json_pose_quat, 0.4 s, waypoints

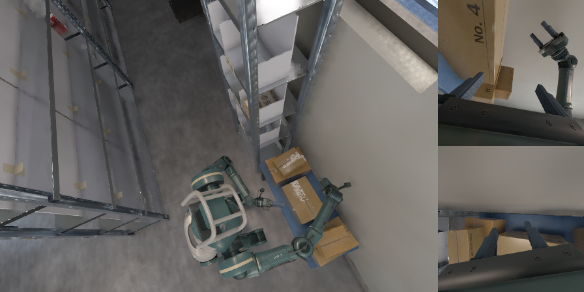R 688 -27 270, 33 37 -87, 28 -92 -28, 56. L 400 -32 180, 86 -51 1, -1 0 100, 110. Base. Camera 214 -133 1619, -2 41 -91, 92 -35 -19
{"right": {"position": [0.688, -0.027, 0.270], "rotation": [0.170, -0.960, -0.111, -0.192], "gripper": 0.056}, "left": {"position": [0.400, -0.032, 0.180], "rotation": [0.616, 0.613, 0.345, 0.354], "gripper": 0.110}, "base": [0.000, 0.000, 0.000]}

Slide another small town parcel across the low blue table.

{"right": {"position": [0.688, -0.028, 0.270]}, "left": {"position": [0.400, -0.031, 0.181], "rotation": [0.617, 0.613, 0.346, 0.353]}, "base": [0.000, 0.008, 0.000]}
